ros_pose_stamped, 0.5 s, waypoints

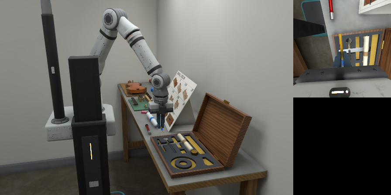R -255 -341 104, 2 0 -100, 1 -100 0, 7. Base. Camera -1338 -75 582, 94 -17 -29, -18 -98 -1
pose: {position: {x: -0.2550, y: -0.3408, z: 0.1035}, orientation: {x: 1.000, y: 0.004, z: 0.008, w: 0.001}}
gripper: {position: 0.0068}
base: {forward: 0.0000, left: 0.0000, turn_left: 0.000}

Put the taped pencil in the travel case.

pose: {position: {x: -0.2948, y: -0.3363, z: 0.0499}, orientation: {x: 1.000, y: 0.023, z: 0.002, w: 0.001}}
gripper: {position: 0.0000}
base: {forward: 0.0000, left: -0.0001, turn_left: 0.001}
